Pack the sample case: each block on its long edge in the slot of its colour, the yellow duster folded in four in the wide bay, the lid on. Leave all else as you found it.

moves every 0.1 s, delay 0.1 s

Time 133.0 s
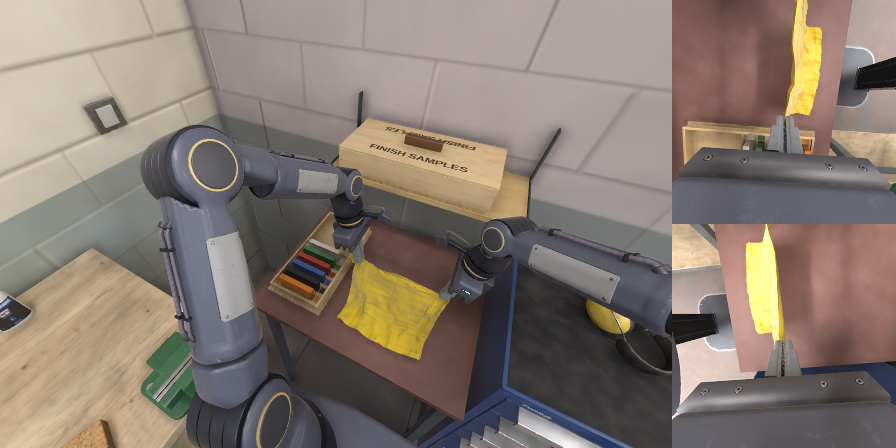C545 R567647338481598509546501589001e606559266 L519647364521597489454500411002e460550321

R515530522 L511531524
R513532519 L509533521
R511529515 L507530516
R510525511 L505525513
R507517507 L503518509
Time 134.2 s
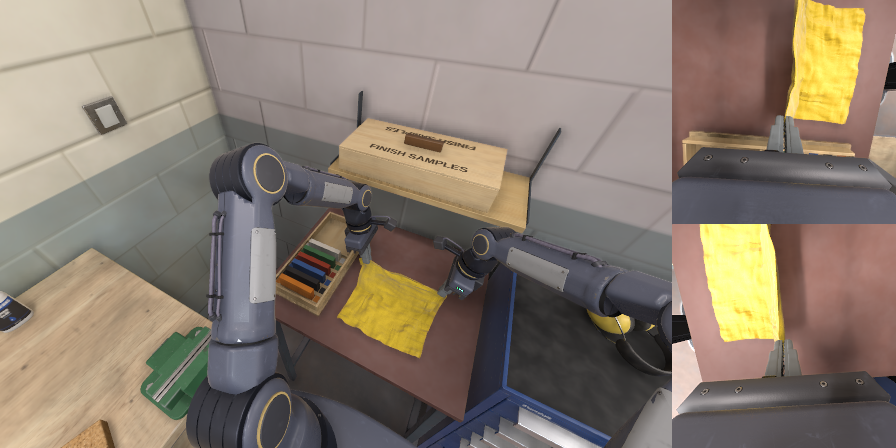C545 R575668353481598510546500589001e608574280 L526668378521597489454500411002e470565338

R498500490501500498500e502497495 L494501492502500499500
R494500483503500497500 L489500484504500498500
R490501477505501496500 L484501477505500497500
R486505471507501495500 L481505472507500496500
R485510468509501494500 L479511469509500495500
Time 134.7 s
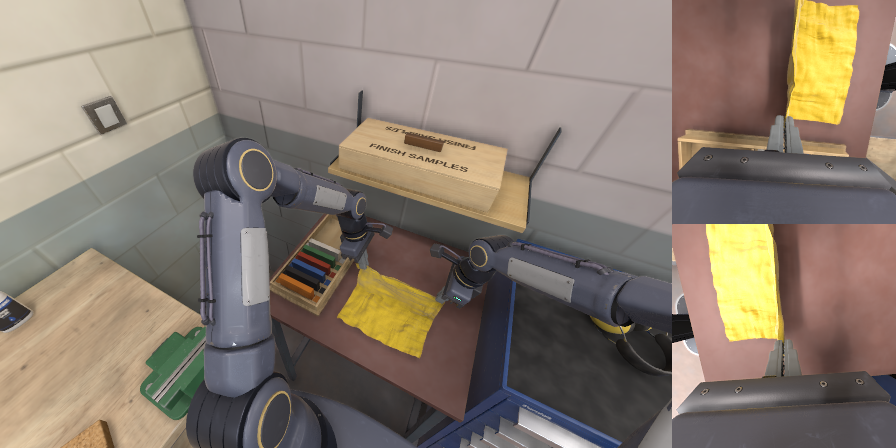C545 R572668347483598514546495589001e607570276 L523668372524597494454506411002e466560333

R486516469510500493500 L479517470511500495500
R487519472510500493500 L481520473511500495500
R492516480508501495500 L486517481508500496500
R496511487505501497500 L490511489505500498500
R499508492503501497500 L493508493503500499500
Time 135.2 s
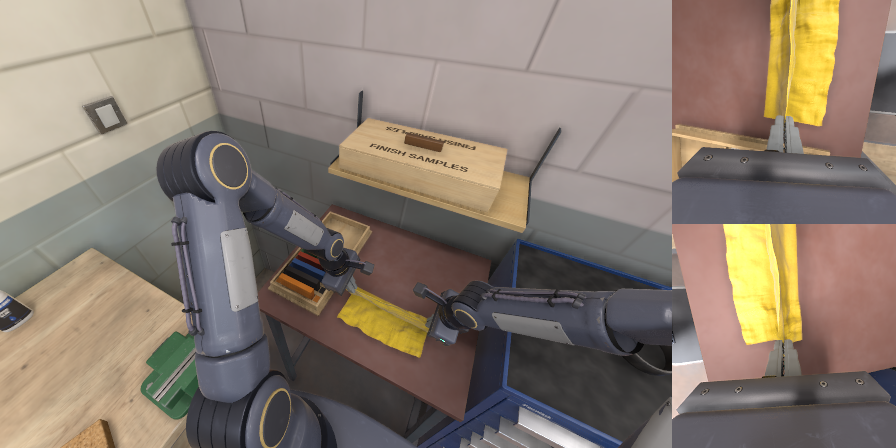C545 R565675334492595530545477587001e594558275 L515675359532594509455523414002e460555328

R499508492502501497500e473494508 L494508493503500499500
R499506491502501497500e474495507 L493507493503500499500
R500506492503501497500e476496507 L493507493504500499500
R499507492503501497500e480499507 L493507494504499499500
R498514487502501497500e507510508 L493511492504499498500
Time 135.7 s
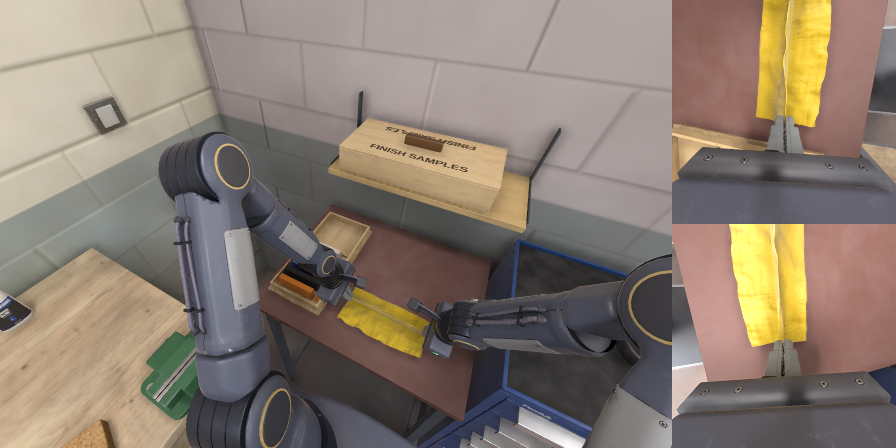C545 R563679330495593536544469585001e581555278 L513680354535593514455530416002e461556328

R497519484503501497500e535524511 L491517489505500498500
R497521486506501497500e541532514 L490521488506500498500
R496521488506501497500e534535516 L490523489506499498500
R496518490505501497500e524532515 L491520491505499498500
R498513493503501498500e513522511 L493514494
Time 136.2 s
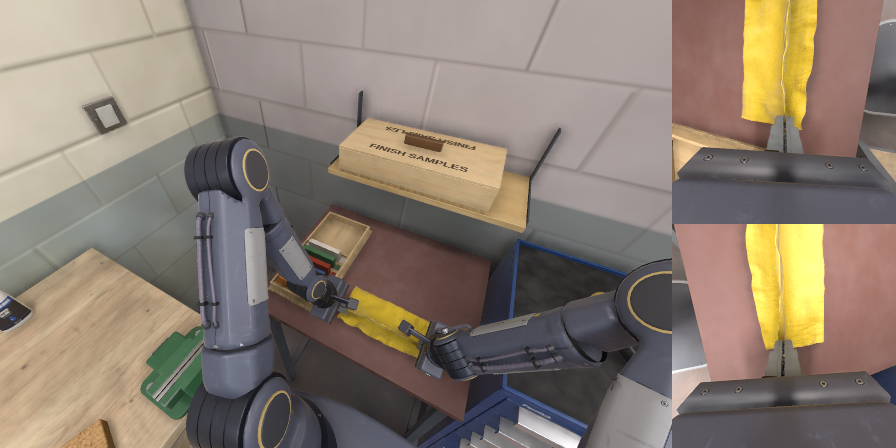C545 R559688324499590543542461582001e593566284 L510688349540589522457539419002e466560334

R500508494502501499522 L494508496502499500522
R501503496501501499500
L496501500
hold
hold
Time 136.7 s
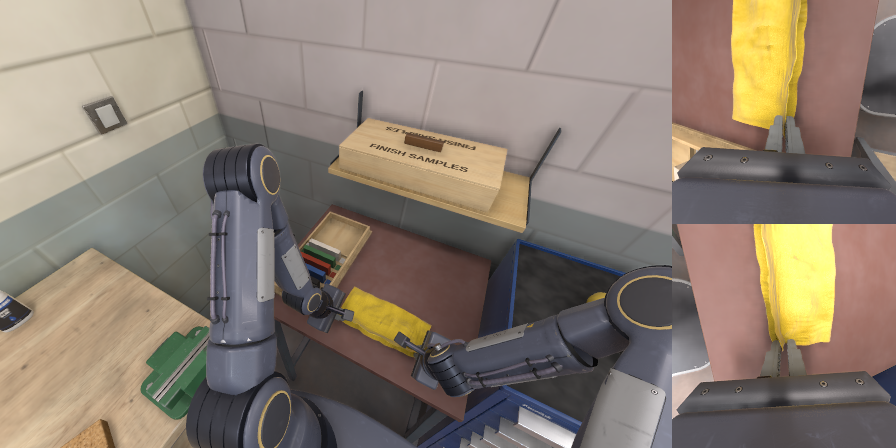C545 R559692322501589546542458580017e597573287 L508692347541588525458542420012e468564337

hold
R499500497 L499500496
R496500492 L496500491
R492494487 L494493486
R490484484 L493482482
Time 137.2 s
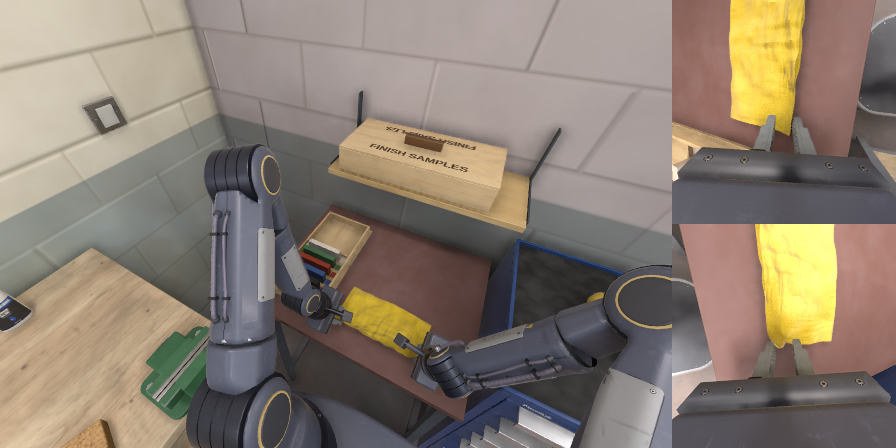C545 R558692321501589546542458580023e597573287 L507692346540588525458542420024e468564337

R496472486500502501500 L496475487499496500516
R508462490498506502500 L500474496497490501500
R521461493496511504500 L504480503495485501500
R530466493496515505500 L504489506494483501500
R534472493495516506500 L503496508494482502500
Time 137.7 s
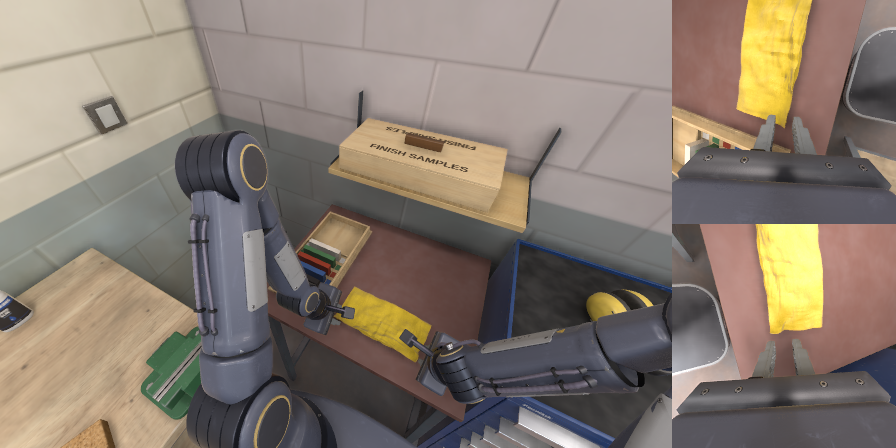C545 R560677315502590543550461577023e595557273 L506682342536589527469539413024e468553326

R534473493495516506500 L503498508494483502500
R533472494496516506500 L503498507494483501500
R532473493496516506500 L502498506494482501500
R533473492495517507500 L502498507494482502500
R533474491494517507500 L503499507494482502500
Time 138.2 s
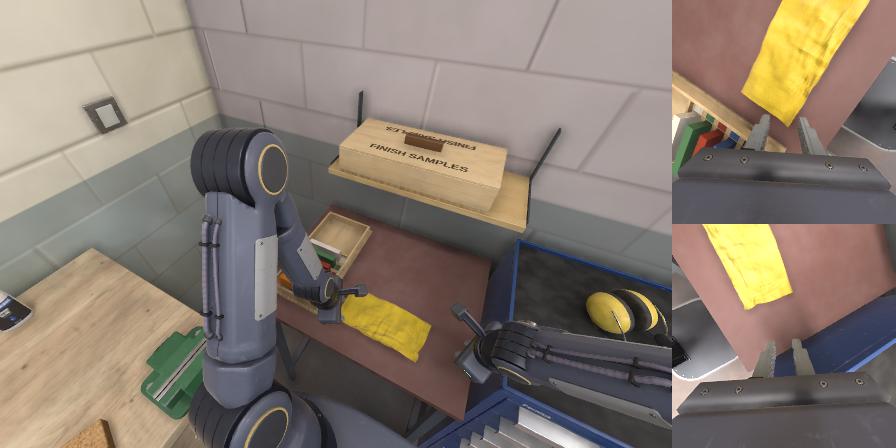C545 R579662313504593535575474561023e596545249 L508680347526593526499527404040e476550322

R533473491494517506500 L503499507494482501500
R533473492495516506500 L502498507495482501500
R533472492495516506500 L501498506494482502500
R534471492495517507500 L502498506494482502500
R532473493495516506500 L502498506494482501500
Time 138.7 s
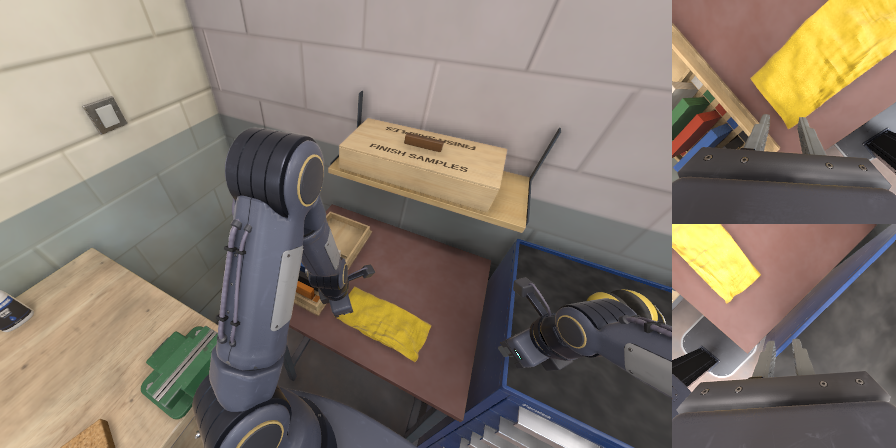C545 R595650310502597526591487540023e599543233 L509680350516596523527518405040e488548317

R530475494496515505500 L502498506494482501500
R523480494497512504500 L502498506494482501500
R517485495497508503500 L503498507494482502500
R509492497498505502500 L503498506494482502500
R504497499 L503498506494482501500e524508494
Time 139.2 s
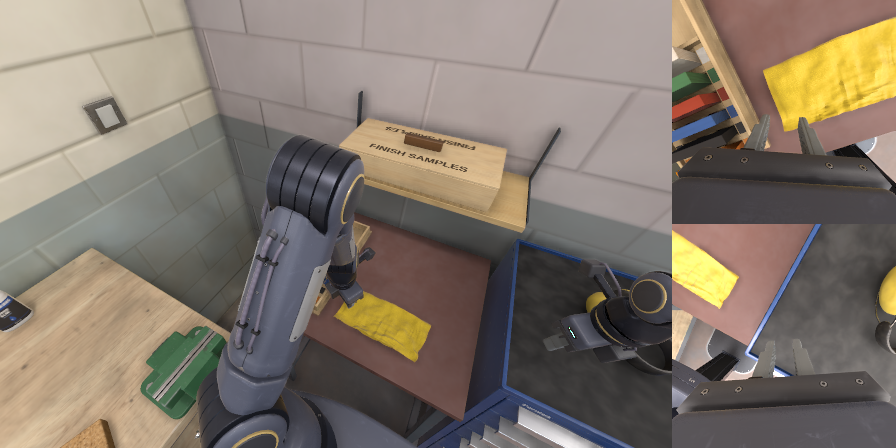C545 R611636307498598518599499515023e598543228 L510679354506599514559508420040e500550314

R500499499 L502498506495482501500e521509496
L502498506494482501500e519510498
L502500506494483501500e517511501
L503503506495484501500e515512505
L503507505496487501500
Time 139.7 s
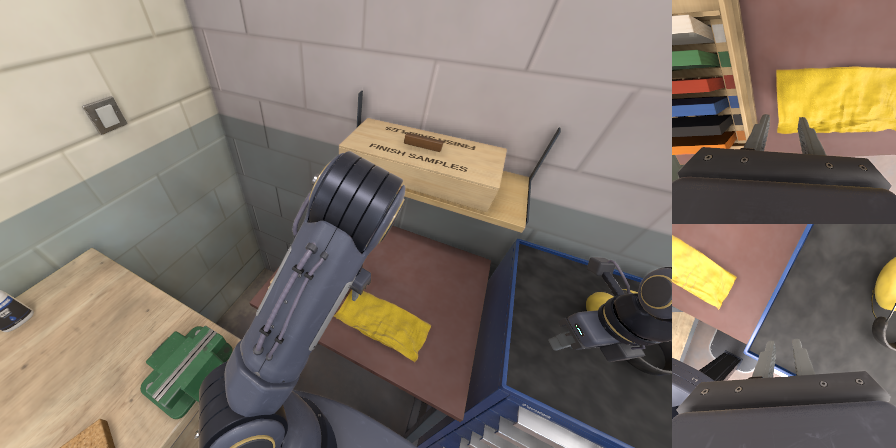C545 R612636306498599517599500512023e598543228 L512678358501600504582501443040e511554312

L500511503497492501500
L499511501
L499506500500499500500
hold
hold
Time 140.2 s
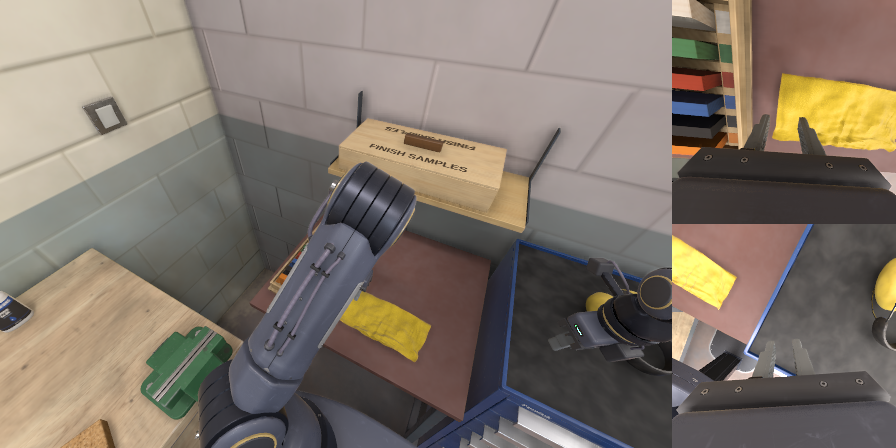C545 R612636306498598517599500512023e598543228 L513683359500600500589500455040e514559315

hold
hold
hold
R499499500 L499500500
L498500500
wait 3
L499503499500501499504
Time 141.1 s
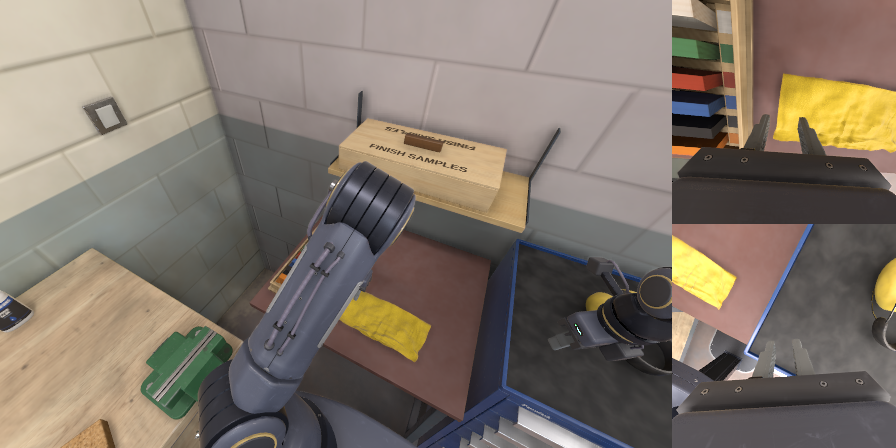C545 R612636307498598517599500513023e598543228 L512683360500600500589500455040e514559316

L499509499499501498500
L499516499498502497500
L499522499498502496500
L499521499498502496500
L499517499
